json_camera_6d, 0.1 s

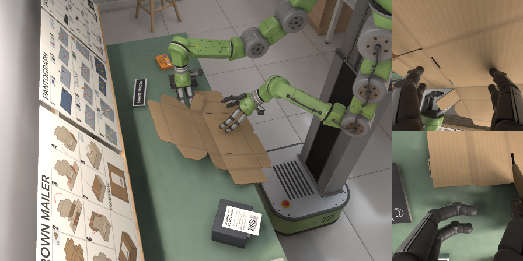R -54 -136 1552, 4 73 68, 24 65 -72, 62, tips 18 21 114, 18 98 132, -18 104 128, -18 17 119. L 124 -63 1482, -73 41 55, -8 75 -66, 126, tips 18 69 148, 18 -73 147, -18 -73 147, -18 73 147. Base. Camera 1919, -1 -65 -76
{"right": {"position": [-0.054, -0.136, 1.552], "rotation": [0.970, -0.190, 0.149, 0.238, 0.651, -0.720], "gripper": 0.062, "thumb": [0.018, 0.021, 0.114], "index": [0.018, 0.098, 0.132], "middle": [-0.018, 0.104, 0.128], "ring": [-0.018, 0.017, 0.119]}, "left": {"position": [0.124, -0.063, 1.482], "rotation": [0.680, 0.525, 0.512, -0.082, 0.748, -0.659], "gripper": 0.126, "thumb": [0.018, 0.069, 0.148], "index": [0.018, -0.073, 0.147], "middle": [-0.018, -0.073, 0.147], "ring": [-0.018, 0.073, 0.147]}, "base": [0.000, 0.000, 0.000]}

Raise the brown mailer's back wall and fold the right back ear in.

{"right": {"position": [-0.056, -0.135, 1.552], "rotation": [0.969, -0.192, 0.153, 0.242, 0.651, -0.719], "gripper": 0.069, "thumb": [0.018, 0.021, 0.114], "index": [0.018, 0.106, 0.125], "middle": [-0.018, 0.104, 0.128], "ring": [-0.018, 0.017, 0.119]}, "left": {"position": [0.121, -0.059, 1.484], "rotation": [0.682, 0.523, 0.512, -0.091, 0.755, -0.650], "gripper": 0.126, "thumb": [0.019, 0.076, 0.145], "index": [0.018, -0.073, 0.147], "middle": [-0.018, -0.073, 0.147], "ring": [-0.018, 0.073, 0.148]}, "base": [0.000, 0.000, 0.000]}
